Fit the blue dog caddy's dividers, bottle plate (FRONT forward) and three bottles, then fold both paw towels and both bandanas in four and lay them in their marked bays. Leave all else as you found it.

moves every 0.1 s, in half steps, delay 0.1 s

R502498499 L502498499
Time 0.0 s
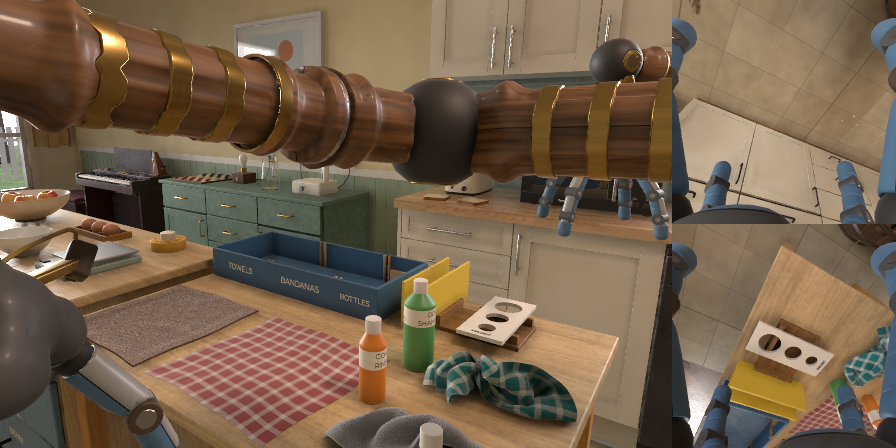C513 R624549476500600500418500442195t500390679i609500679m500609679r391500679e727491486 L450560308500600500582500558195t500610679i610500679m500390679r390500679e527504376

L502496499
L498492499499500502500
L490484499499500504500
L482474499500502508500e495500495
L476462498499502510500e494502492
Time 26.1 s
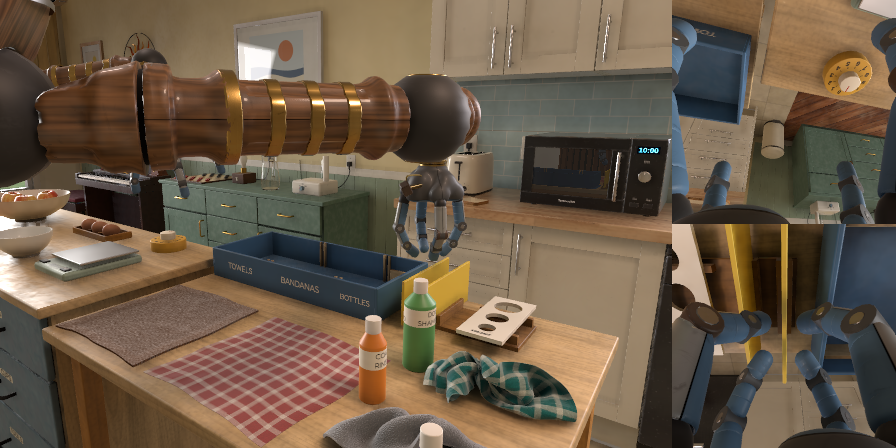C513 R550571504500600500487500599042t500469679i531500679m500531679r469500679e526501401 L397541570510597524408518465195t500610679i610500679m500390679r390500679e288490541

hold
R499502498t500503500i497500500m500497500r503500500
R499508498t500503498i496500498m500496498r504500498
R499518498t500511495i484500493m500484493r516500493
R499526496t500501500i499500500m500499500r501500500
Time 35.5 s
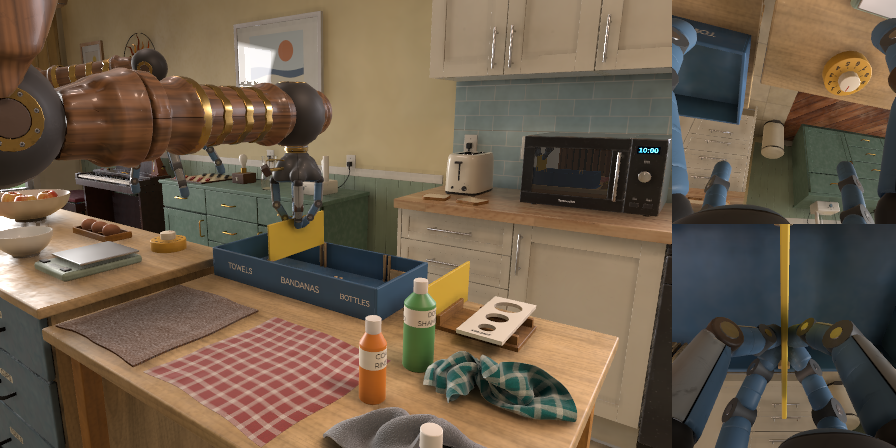C513 R476569561500600500487500599005t500487677i512501677m502512677r489498677e482500456 L397541571510597524408518465195t500610679i610500679m500390679r390500679e288490541

Rt503523484
Rt503523484m489467474
Rt503523484
Rt503523484
R499502496t503523484
R499508496t503523484
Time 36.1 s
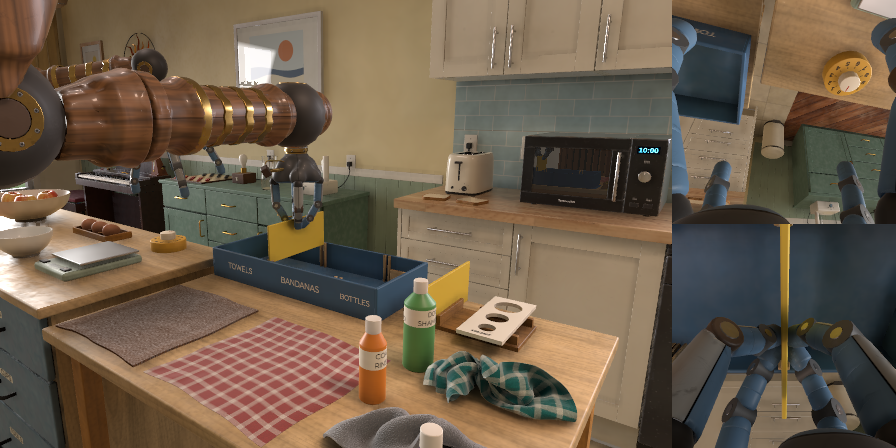C513 R475570561500600500487500599005t500487677i512501677m501512677r489498677e482500456 L397541571510597524408518465195t500610679i610500679m500390679r390500679e288490541

R501514496t503523484
R501518496t503523484
R499522496t503523484e488510507
R499524496t503523483
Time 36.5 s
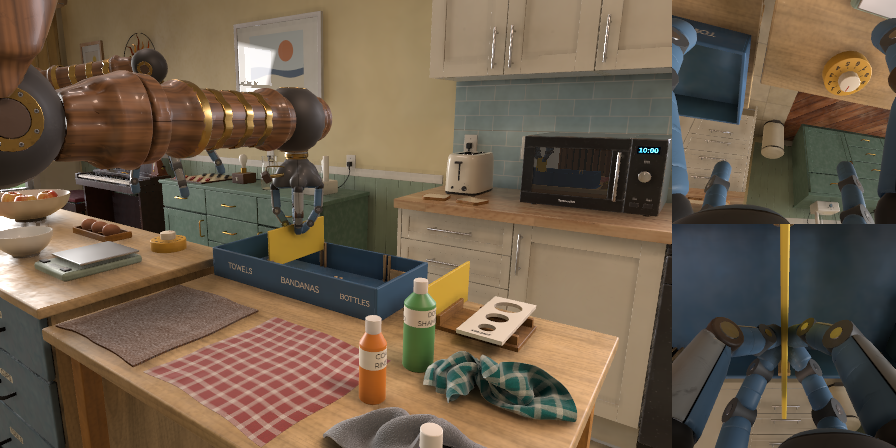C513 R475574561500600500487500599005t500487677i512501677m501512677r489498677e482502456 L397541571510597524408518465195t500610679i610500679m500390679r390500679e288490541

R499524496t503523483m488467474
R499526496t503523484
R501526496t503523484
R499524496t503523484
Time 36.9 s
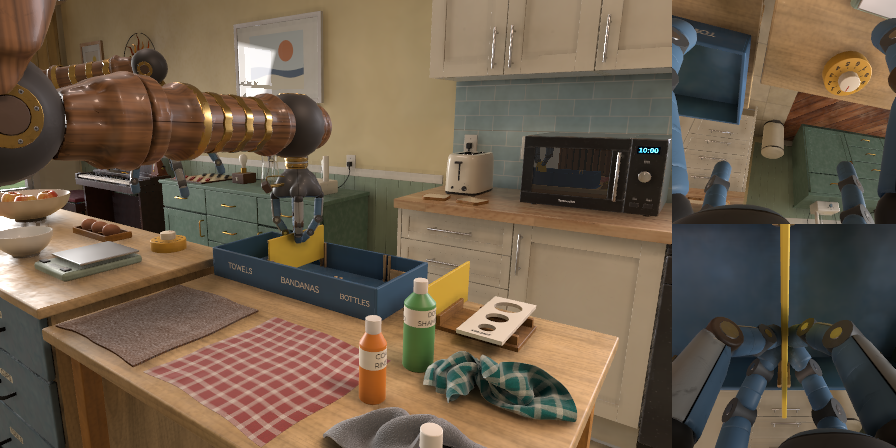C513 R476580561500600500487500599005t500488677i512501677m501512677r489499677e481505456 L397541571510597524408518465195t500610679i610500679m500390679r390500679e288490541

R499520496t504523484
R501514496t504523484
R499510496t504523484
R499504496t504523484
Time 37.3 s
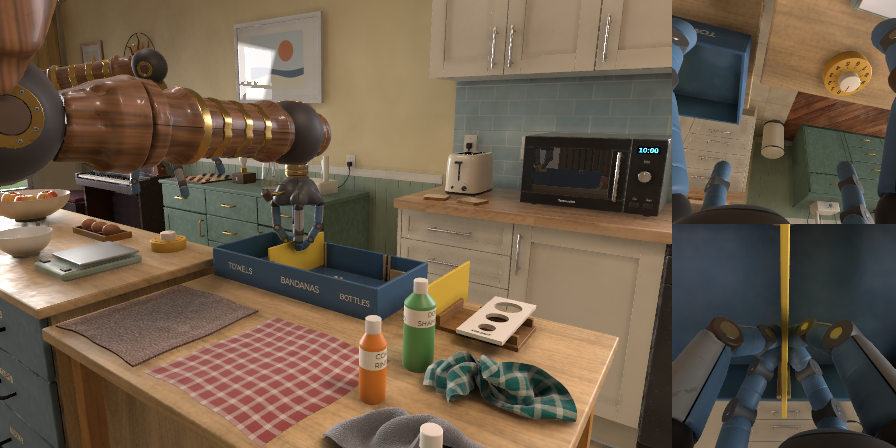C513 R475584561500600500487500599005t500488677i512501677m501512677r489499677e481508456 L397541571510597524408518465195t500610679i610500679m500390679r390500679e288489541

Rt504523484
Rt504523484
Rt504523484
Rt504523484m487466474
Rt504523484
R501498496t504523484
R499500496t504523484
R499504496t504523484
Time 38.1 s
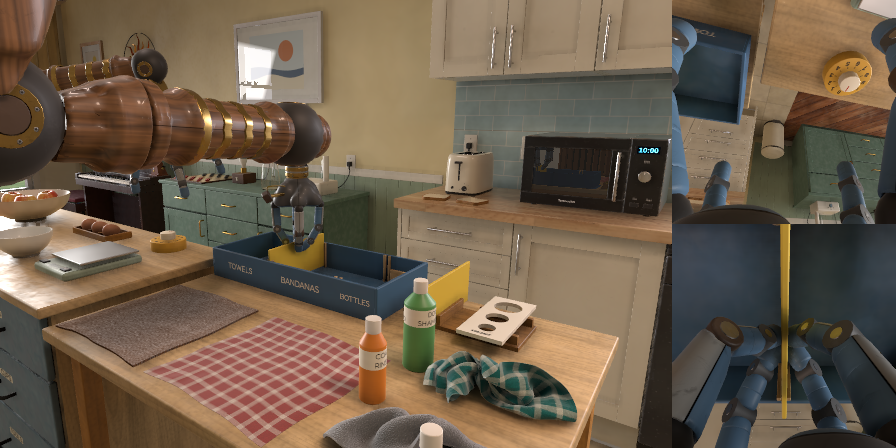C513 R475585561500600500487500599005t500487677i512501677m501512677r489499677e481508456 L397541571510597524408518465195t500610679i610500679m500390679r390500679e288489541

R499504496t504523484
R499506496t504523484
R499506496t504523484
R501510496t504523484
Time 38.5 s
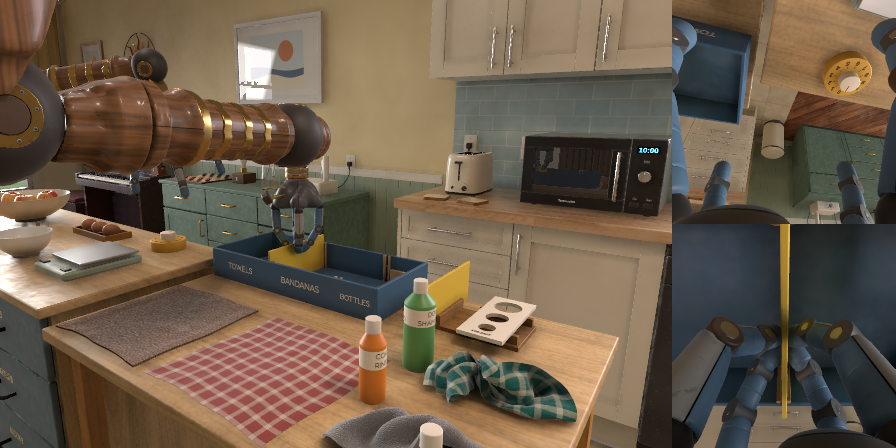C513 R475586561500600500487500599005t500488677i512501677m501512677r489499677e481508456 L397541570510597524408518465195t500610679i610500679m500390679r390500679e288489541

Rt504523484
R501512496t504523484m486466474r530519476
Rt504523484
Rt504523484
Rt504523484
Rt504523484
Rt504523484
Rt504523484
R499514496t504523484
R499516496t504523484
R501518496t504523484
R501522496t500523485i467499475m499466474r532501475
